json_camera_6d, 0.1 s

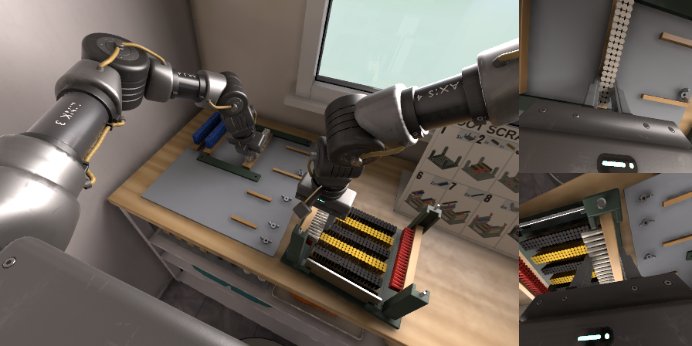R 136 109 585, 0 65 76, -85 -39 34, 45. L -25 -67 836, 15 38 91, 90 32 -28, 20. Base. Camera 630, 0 -66 -76
{"right": {"position": [0.136, 0.109, 0.585], "rotation": [-0.521, 0.647, -0.557, -0.854, -0.393, 0.341], "gripper": 0.045}, "left": {"position": [-0.025, -0.067, 0.836], "rotation": [0.405, -0.865, 0.296, 0.902, 0.325, -0.284], "gripper": 0.020}, "base": [0.000, 0.000, 0.000]}

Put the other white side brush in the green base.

{"right": {"position": [0.136, 0.110, 0.586], "rotation": [-0.521, 0.647, -0.557, -0.854, -0.393, 0.342], "gripper": 0.058}, "left": {"position": [-0.025, -0.067, 0.836], "rotation": [0.405, -0.865, 0.296, 0.902, 0.325, -0.285], "gripper": 0.000}, "base": [0.000, 0.000, 0.000]}
